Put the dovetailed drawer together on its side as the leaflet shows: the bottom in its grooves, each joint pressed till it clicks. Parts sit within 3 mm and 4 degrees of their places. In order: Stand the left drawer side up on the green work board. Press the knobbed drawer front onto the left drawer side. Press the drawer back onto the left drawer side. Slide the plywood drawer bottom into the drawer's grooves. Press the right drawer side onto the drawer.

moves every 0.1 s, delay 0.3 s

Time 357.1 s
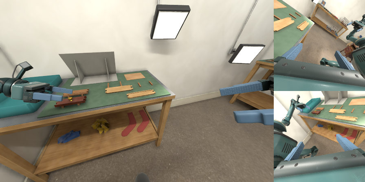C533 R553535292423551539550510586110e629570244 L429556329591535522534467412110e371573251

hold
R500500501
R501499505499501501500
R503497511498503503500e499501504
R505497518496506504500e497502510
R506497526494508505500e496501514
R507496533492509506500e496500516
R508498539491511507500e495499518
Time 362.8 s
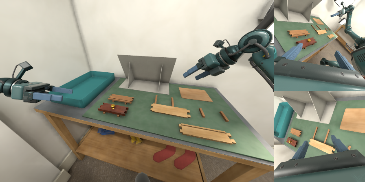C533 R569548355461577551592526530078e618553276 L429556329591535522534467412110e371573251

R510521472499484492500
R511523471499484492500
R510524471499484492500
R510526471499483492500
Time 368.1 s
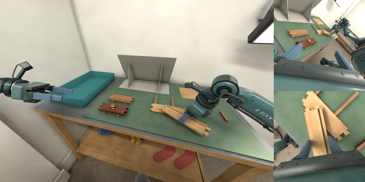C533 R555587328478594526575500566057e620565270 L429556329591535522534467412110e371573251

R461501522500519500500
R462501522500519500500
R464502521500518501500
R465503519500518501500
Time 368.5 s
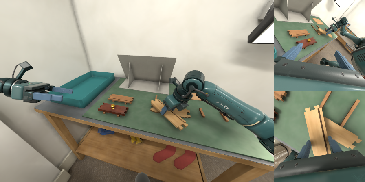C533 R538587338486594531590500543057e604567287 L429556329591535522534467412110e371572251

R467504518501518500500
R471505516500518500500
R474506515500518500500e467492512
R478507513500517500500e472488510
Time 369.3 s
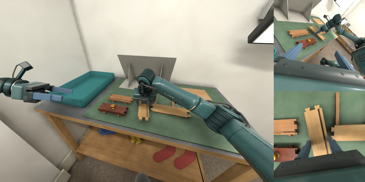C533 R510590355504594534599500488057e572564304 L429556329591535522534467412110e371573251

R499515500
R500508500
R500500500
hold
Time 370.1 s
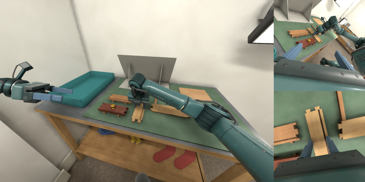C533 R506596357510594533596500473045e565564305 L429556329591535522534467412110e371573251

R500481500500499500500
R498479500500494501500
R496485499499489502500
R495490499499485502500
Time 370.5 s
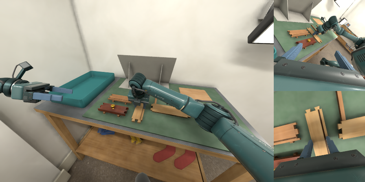C533 R506594357509594533596500473045e565563305 L429556329591535522534467412110e371573251

R493493499499483503500
R491495498499483503500
R490496497500483503500
R489496496501482503500
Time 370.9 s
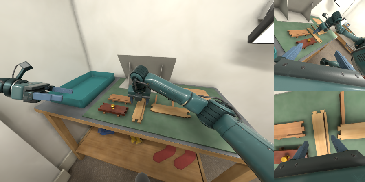C533 R504587356501595532600502491078e567560305 L429556329591535522534467412110e371573251

R488497496501482503500
R487498496501483503500
R486498496501483504500
R486498496502482504500
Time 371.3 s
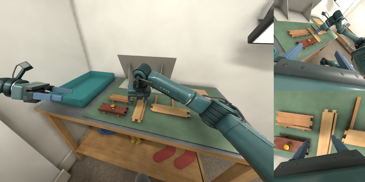C533 R500585355488594531598506518078e569560305 L429556329591535522534467412110e371573251

R486499496503482504500
R485499495504483504500
R485500495504483504500
R485500496504483504500
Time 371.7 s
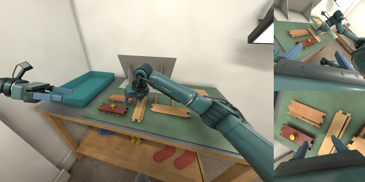C533 R494585354477593528591510540078e569561305 L429556329591535522534467412110e371573251

R485501496505483504500
R485501496506484504500
R486502496506484504500
R486502496506484505500
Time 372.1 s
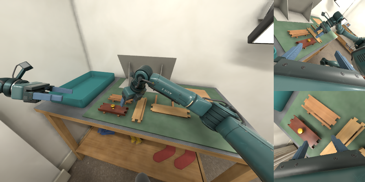C533 R488585352465590526577512563078e569563304 L429556329591535522534467412110e371573251

R487502497506484505500
R488502498507484505500
R488503498507485505500
R489504498507486505500
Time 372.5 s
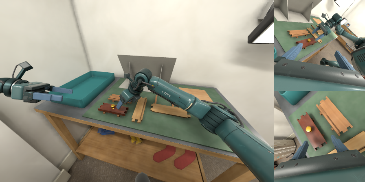C533 R481586350452585523555509583078e569566303 L429556329591535522534467412110e371573251

R490503498507487504500e498512496
R492504499506491503500e497510497
R493505500504494502500
R495504500
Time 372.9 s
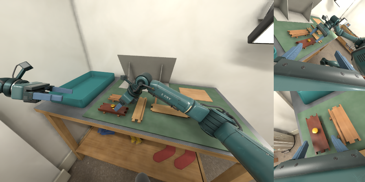C533 R476587349443580519537504593078e569569303 L429556329591535522534467412110e371573251

hold
R500500500500500500500
hold
hold
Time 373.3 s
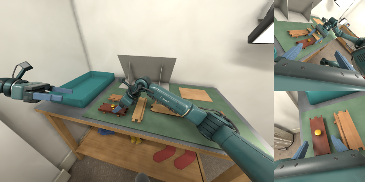C533 R473589349438577518527500596078e568572302 L429556329591535522534467412110e371573251

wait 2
R496505502
R492511503
R490514503500500499500
R491512502
R492511501
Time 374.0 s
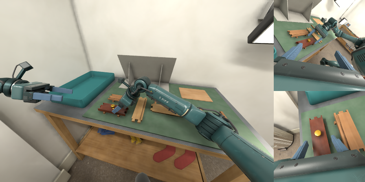C533 R472590350438577518527500596078e567572302 L429556329591535522534467412110e371573251

R494509502
hold
R499501500
R500500500
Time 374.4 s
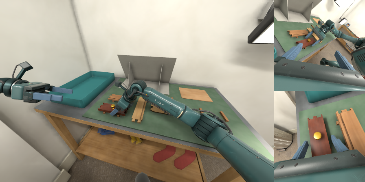C533 R468596351439577518527499596078e563574302 L429556329591535522534467412110e371573251

hold
R500500500500500500467
hold
hold
hold
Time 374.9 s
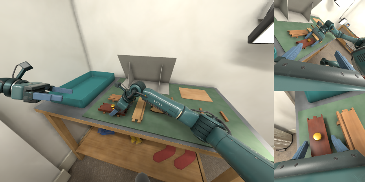C533 R468596351439577518527499596075e563574302 L429556329591535522534467412110e371573251

hold
hold
R500499500
R500491500
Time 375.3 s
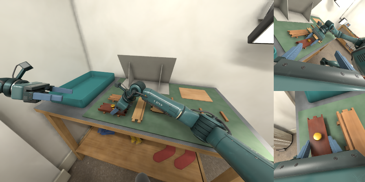C533 R468596351439577518527499596057e563574302 L429556329591535522534467412110e371573251

R500483500501499500500
R501483500506497497500
R503488499510495494500
R505490499513493492500
R506490498514492491500
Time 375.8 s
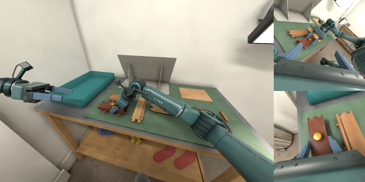C533 R468591351440578519525495597057e563571303 L429556329591535522534467412110e371573251

R507490497514491490500
R508490497513491490500
R509490496513491489500
R510490495513492488500
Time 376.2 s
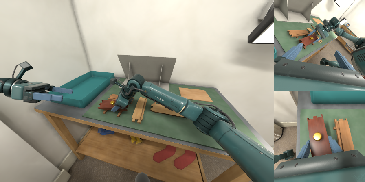C533 R470587350447580528514476596057e564567304 L429556329591535522534467412110e371573251

R510489494512492489500
R510490494512491489500
R511490494512491488500
R512489494511492487500
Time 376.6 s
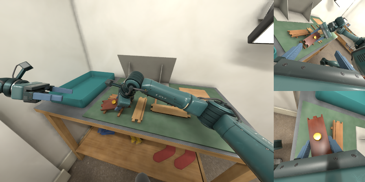C533 R475582348458582538494455589057e567559305 L429556329591535522534467412110e371573251

R512489493510492487500
R512490493510491487500
R513490493510491486500
R513491493509491485500
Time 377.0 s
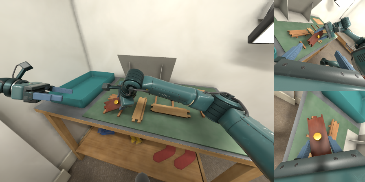C533 R479578345467582547475445580057e569554306 L429556329591535522534467412110e371573251

R513491492509492485500
R513492492508492486500
R512492493507492485500
R512492493507492484500
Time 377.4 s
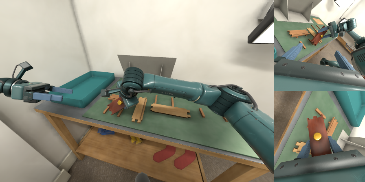C533 R485574342478581554453442567057e570546306 L429556329591535522534467412110e371573251

R512493493507491484500
R512494493507492484500
R512495493506493484500
R511495493505492484500
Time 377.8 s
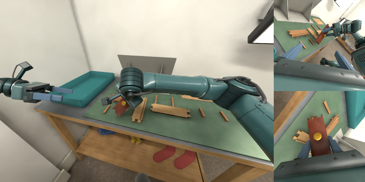C533 R491570339491578562430451552057e571537306 L429556329591535522534467412110e371573251

R510496494505492484500
R510497495505493483500
R508499496504493483500
R508500496503493483500
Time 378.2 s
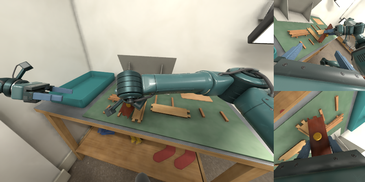C533 R496568336502573568414466539057e569531305 L429556329591535522534467412110e371573251

R507501496503494483500e490479496
R506502497503495485500e490481496
R504504498502496488500e491490498
R503506498501498493500
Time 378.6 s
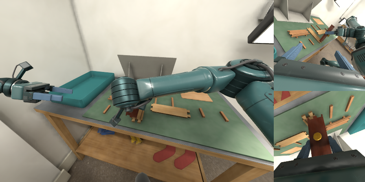C533 R499568334514568572405488529057e566524304 L429556329591535522534467412110e371573251

R502504499500499497500
hold
R500500500500500500500
hold
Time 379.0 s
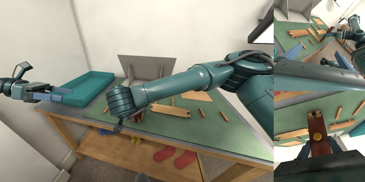C533 R501570333519564574403500525057e563522304 L429556329591535522534467412110e371573251

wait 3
R499505498501500499500e494494498
R499511496502501498500e489489497
R499510497502501499500e490493498
R500506499e496499500
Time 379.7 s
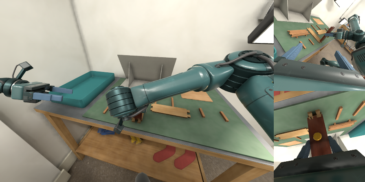C533 R501571333519564575403500525057e562521303 L429556329591535522534467412110e371573251

R501504500e500503501
R500503500
R500501501
R500501502
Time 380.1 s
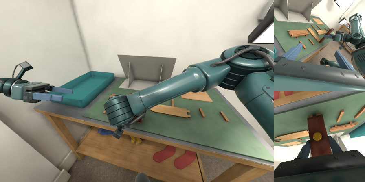C533 R500574333521562576403500526057e560519303 L429556329591535522534467412110e371573251

R500501501
R500502500
R500504499
R500504499
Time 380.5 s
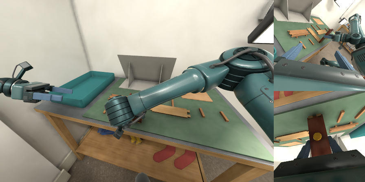C533 R501575333521562575403500526057e560520303 L429556329591535522534467412110e371573251

R500503500
R500504500
hold
hold
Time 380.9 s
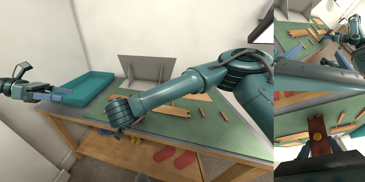C533 R500576333521562576403500526057e560520304 L429556329591535522534467412110e371573251

R500508500498500500500
R500511499497500500500
R500513499497500501500
R500515499496500501500
R500517499
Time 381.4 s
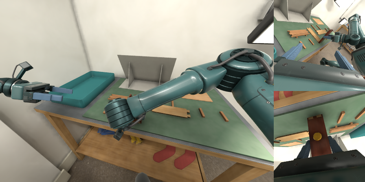C533 R500576333521561576404501526057e559521304 L429556329591535522534467412110e371573252

R500519499495500501500
hold
R500514499
R500508499496499501500
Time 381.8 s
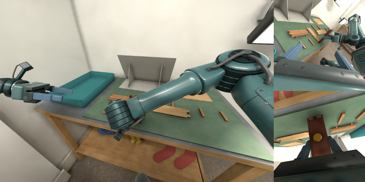C533 R500577333521561576404500527057e559521304 L429556329591535522534467412110e371573252

R500503499498499500500
R500498499
R500494500499500500500
R500493500
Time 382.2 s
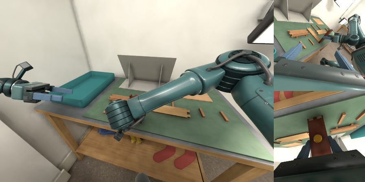C533 R501577333521562576404500527057e559521304 L429556329591535522534467412110e371573251

R500495500501500500500
R500497500
hold
hold
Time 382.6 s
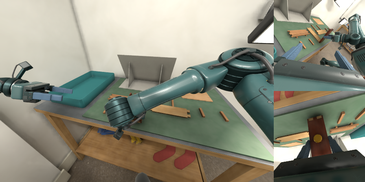C533 R501576333521563575404501526057e560520303 L429556329591535522534467412110e371572251

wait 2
R500503500
R500507500
R500507500
R500505500
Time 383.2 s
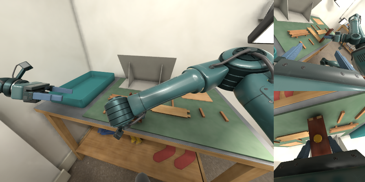C533 R501576333521562575404501526057e560520303 L429556329591535522534467412110e371572251

hold
hold
hold
R500503500500500500521
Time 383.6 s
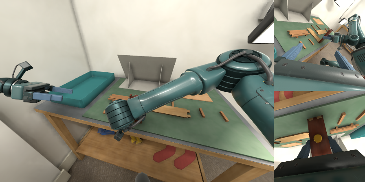C533 R501577333521562576404500526057e559521304 L429556329591535522534467412110e371573251

hold
hold
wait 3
R500501500
hold
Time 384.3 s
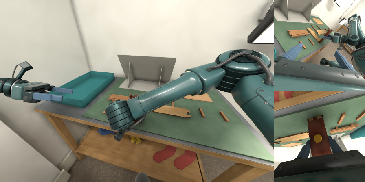C533 R501578333521562576404501526063e559521304 L429556329591535522534467412110e371573251

hold
hold
R499496496
R497490488e495490497
R495479482e493477492
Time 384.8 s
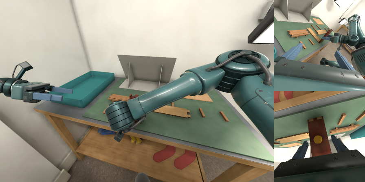C533 R501578333521562576404500526078e559521304 L429556329591535522534467412110e371573251

R495468482500500501500e495468487
R496463487499502505500e503465484
R497463494498504511500e513473486
R497466501497505516500
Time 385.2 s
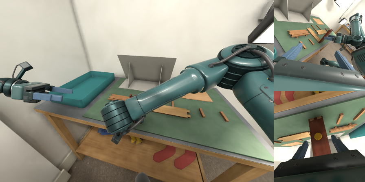C533 R499572327521562576403500526078e557513301 L429556329591535522534467412110e371573251

R498470505497506518500
R498475507497506517500
R498477509496506517500
R498481510496507517500
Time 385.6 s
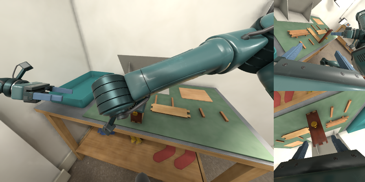C533 R498558325514566574406486531078e562506297 L429556329591534522534467412110e372573251

R499484512496507517500
R499487514495507516500
R499489515494507516500
R498492516494507516500
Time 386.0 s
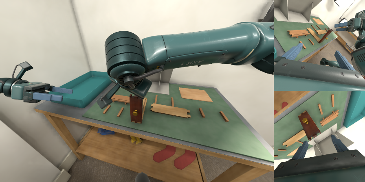C533 R497547329501573569417462542078e572507296 L429556329591535522534467412110e371573251

R499495517494507515500
R499497519493508515500
R499500519493508515500
R498502520493508515500
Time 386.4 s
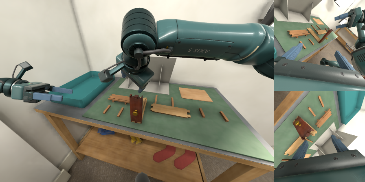C533 R496543334491577563431449552078e576510297 L429556329591535522534467412110e371573251

R498504520492508515500
R498507521491508514500
R498509521491507514500
R497511520491508514500
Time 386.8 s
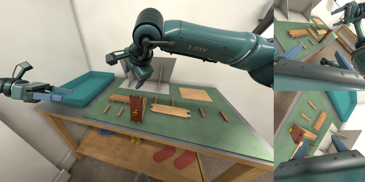C533 R496543342480580557451442565078e579516298 L429556329591535522534467412110e371573251

R497513520490508513500
R496515520490508512500
R496517520489508513500
R496520520489508513500
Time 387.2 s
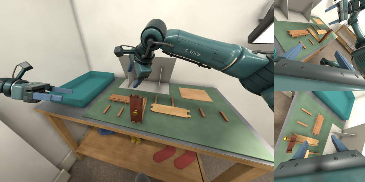C533 R495546352468582548472443578078e580524301 L429556329591535522534467412110e371573251

R496521519489508512500
R494523518488508511500
R493524517488508511500
R493526516487508510500
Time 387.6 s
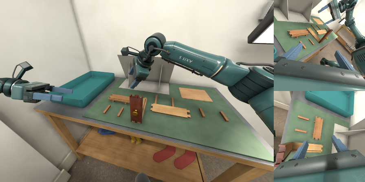C533 R493555361457582538494455589078e578534304 L429556329591535522534467412110e371573251

R493527514487508510500
R492529512487508510500
R491530512486508510500
R490533510487507508500
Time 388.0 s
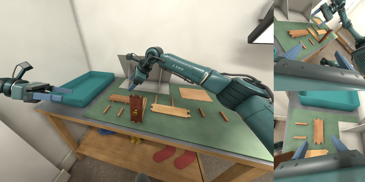C533 R490564368449581530510471595078e574541305 L429556329591535522534467412110e371573251

R489535508490505506500
R490533506494504504500
R492524504
R495515502
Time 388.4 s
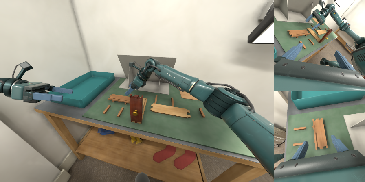C533 R486579373439577519524495597078e566552307 L429556329591535522534467412110e371573251

R498506501
R500502500
hold
hold
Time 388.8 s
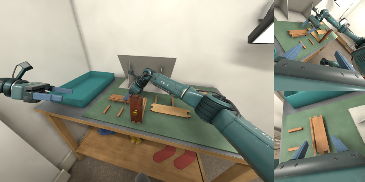C533 R483589375438576518527499596078e563555306 L429556329591535522534467412110e371573251

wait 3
R493507501
R487514502499500499500
R486516502
R490512503
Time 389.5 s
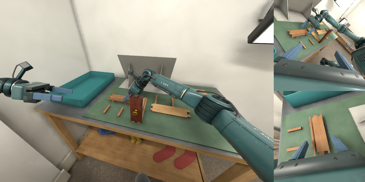C533 R483589375438576518527499596078e563556306 L429556329591535522534467412110e371573251

R495507502
hold
hold
R500500500500500500467
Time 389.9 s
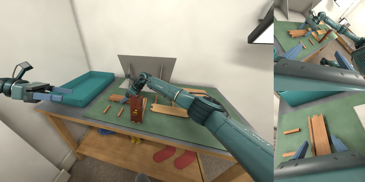C533 R478595376439577517526500596078e556557306 L429556329591535522534467412110e371573251

hold
hold
hold
hold
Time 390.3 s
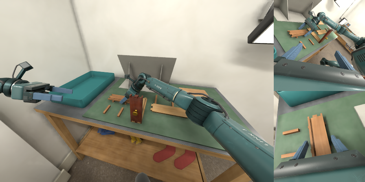C533 R477595376439577517526500596072e556557306 L429556329591535522534467412110e371573251

hold
R500499500
R500491500
R501483500501500499500
R502483501506497497500
